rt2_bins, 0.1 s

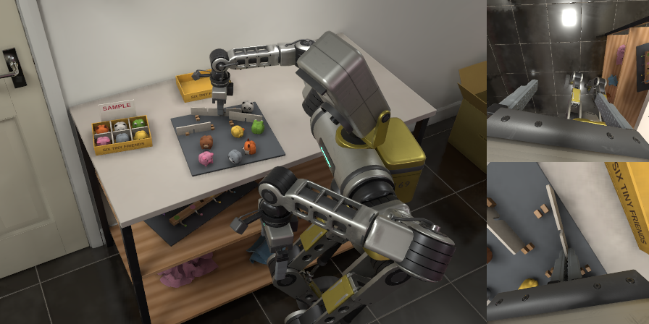R 289 -552 832, 0 0 -100, -25 -97 0, 3. L 317 250 1066, 0 0 -100, 0 -100 0, 110. Base. Camera 542 935 2028, -16 -70 -69, -98 21 1

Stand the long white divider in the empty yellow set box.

0 128 128 130 128 128 128 254 128 128 128 128 128 128 0 128 128 128
